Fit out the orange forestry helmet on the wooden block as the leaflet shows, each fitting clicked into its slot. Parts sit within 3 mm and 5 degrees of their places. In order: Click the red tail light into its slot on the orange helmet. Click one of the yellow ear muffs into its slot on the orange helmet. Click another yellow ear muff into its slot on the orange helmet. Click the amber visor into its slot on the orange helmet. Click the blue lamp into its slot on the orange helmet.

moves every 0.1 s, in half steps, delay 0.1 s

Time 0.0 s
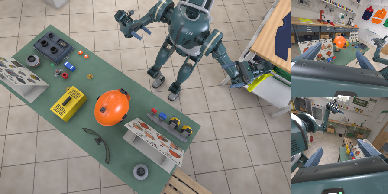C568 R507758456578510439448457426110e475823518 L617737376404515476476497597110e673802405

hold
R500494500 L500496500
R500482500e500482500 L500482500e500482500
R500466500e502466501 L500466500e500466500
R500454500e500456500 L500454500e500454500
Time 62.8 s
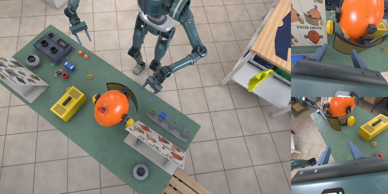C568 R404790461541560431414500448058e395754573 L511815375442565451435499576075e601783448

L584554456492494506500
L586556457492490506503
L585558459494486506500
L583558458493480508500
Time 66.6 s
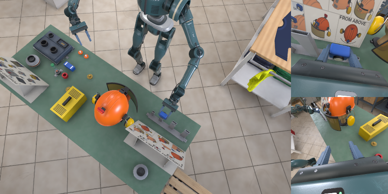C568 R404790461541560431414500448058e395754573 L543843348452553431418500557053e599792452

L475444532503508499500
L451446547505512497500
L431448555506514496500
L424450557506512496500
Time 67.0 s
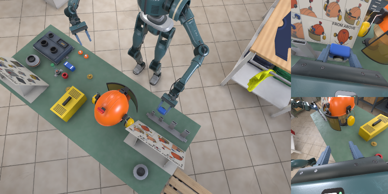C568 R404790461541560431414500448058e395754573 L537831354449555434421500561053e606786452

L426446558506510496500e499484491
L426444558503508497500e495486490
L429444557503504499500
L427444556502500501500
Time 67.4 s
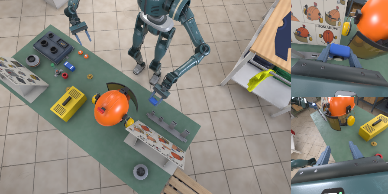C568 R404790461541560431414500448058e395754573 L521820367447559440425501567053e606783450

L429444555500498500500
L429446557500496500500
L429450557499492502500
L428452558499492502500
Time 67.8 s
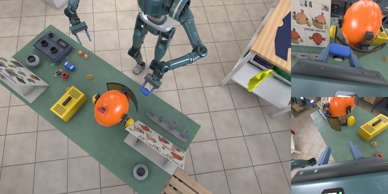C568 R404790461541560431414500448058e395754573 L506808379448560439424500565053e600784448

L428452558497490501500
L431456557497490501500
L439464551497490501500
L453472539500492500500
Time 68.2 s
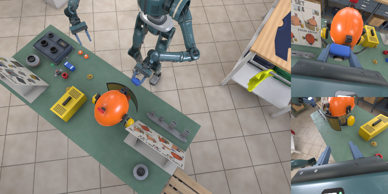C568 R404790461541560431414500448058e395754573 L490797392451558434420500560053e587787444

L468480527500496500500
L482490515
hold
hold
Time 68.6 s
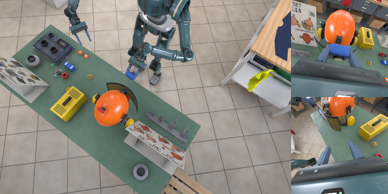C568 R404790461541560431414500448058e395754573 L483793398454557432417500556053e578788443

hold
hold
L488502479
L472506457
L459508438499500502500
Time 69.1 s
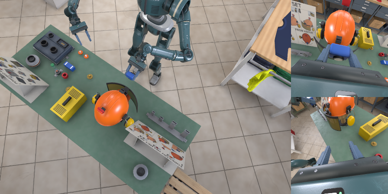C568 R404790461541560431414500448058e395754573 L482793396454557432417500556053e577788442

L455510431
L463512439
L473514455
L485522476
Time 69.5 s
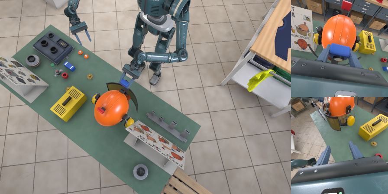C568 R404790461541560431414500449058e395754573 L473795383454557432417500556053e567787441

L494530492
L500532500
L502530501
L501530498
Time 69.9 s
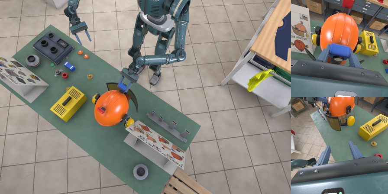C568 R404789461541560431414500448058e395754573 L471801380454557432418500557053e565789442

L500526500
L500530500e503504503
L500538500
L501540498
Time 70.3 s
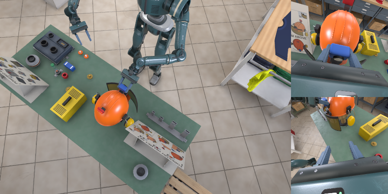C568 R404789462541560431414500448058e395753573 L471804380453555431418500557053e566790443

hold
hold
L499520497
L499502497
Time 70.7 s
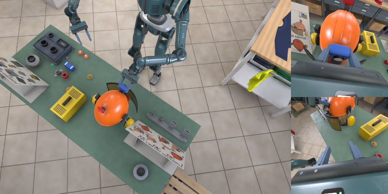C568 R404789462541560431414500448058e395753573 L472804380452554431418500557053e566790443

L499494497
L499492497
hold
hold
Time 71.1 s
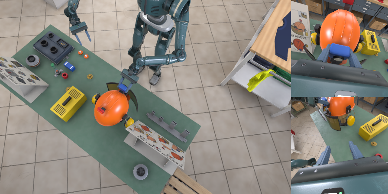C568 R404790461541560431414500448058e395754573 L471804380453556432418500557053e566789443

L500494500
hold
hold
L500496500499498502523
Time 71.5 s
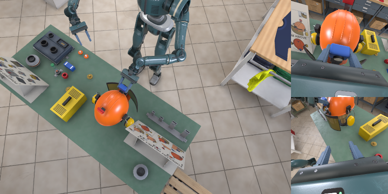C568 R404790461541560431414500448058e395753573 L471803380454557432418500557053e566789442

hold
hold
hold
hold
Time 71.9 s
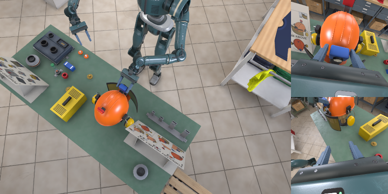C568 R404789461541560431414500448058e395753573 L471802380454557432417499556072e565789442

hold
hold
L506496508
L515484520
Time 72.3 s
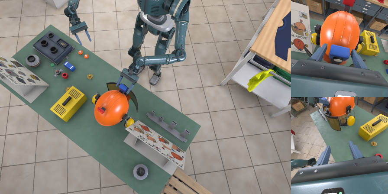C568 R404790461541560431414500448058e395753573 L472802380454557432417500556076e565789442

L522474530
L525468540501502498491
L528460543503504499500
L527452540503510499487
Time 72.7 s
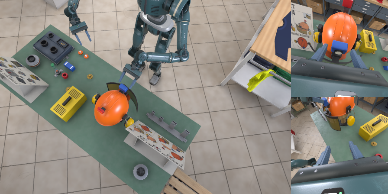C568 R404790461541560431414500448058e395753573 L476796387453557432418500557069e570788442

L527448540
L525448540500504500500
L518458533497498501500
L511468525497494501500
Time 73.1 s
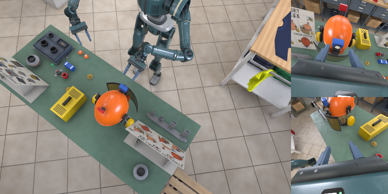C568 R404790461541560431414500448058e395753573 L482785396451557435420500560061e577785441

L505482516
L500492506
hold
hold
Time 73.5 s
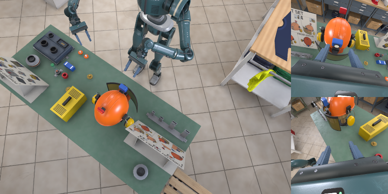C568 R404790461541560431414500448058e395753573 L483782399452557433418500558061e577783441

L500500500
hold
hold
hold
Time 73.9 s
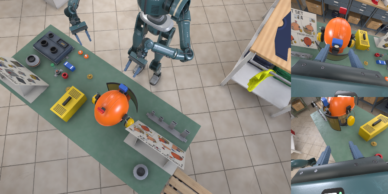C568 R404790461541560431414500448058e395753573 L483782399452557433419500558061e577783441

hold
hold
hold
hold
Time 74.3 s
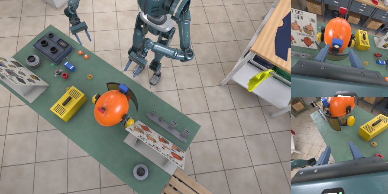C568 R404790461541560431414500448058e395753573 L483782399452557433419500558061e577783441

done
